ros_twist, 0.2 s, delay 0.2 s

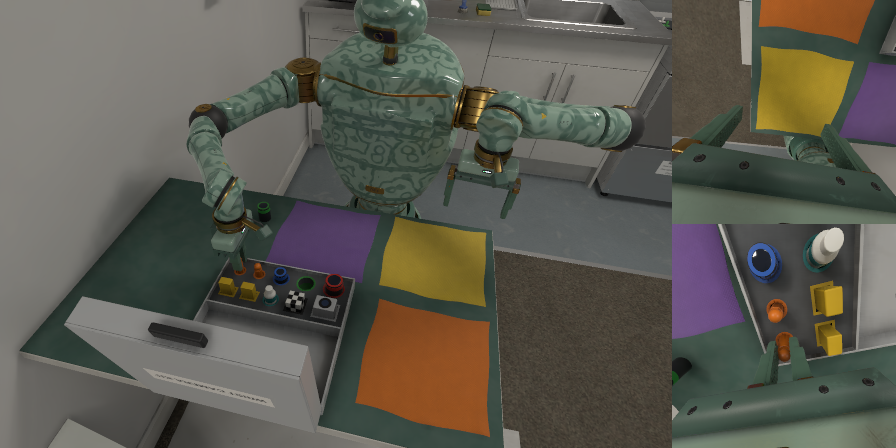R 618 -206 63, -1 0 -100, 99 10 -1, 16. L 410 275 208, 0 0 -100, 0 -100 0, 110. Base. Camera 1160 207 798, -69 -23 -69, -33 95 1

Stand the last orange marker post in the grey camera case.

right_twist: {linear: {x: -0.002, y: 0.001, z: -0.025}, angular: {x: 0.00, y: 0.00, z: 0.00}}
right_gripper: {position: 0.000}
left_twist: {linear: {x: 0.000, y: 0.000, z: 0.000}, angular: {x: 0.00, y: 0.00, z: 0.00}}
left_gripper: {position: 0.110}
cmd_vel: {linear: {x: 0.000, y: 0.000}, angular: {z: 0.00}}
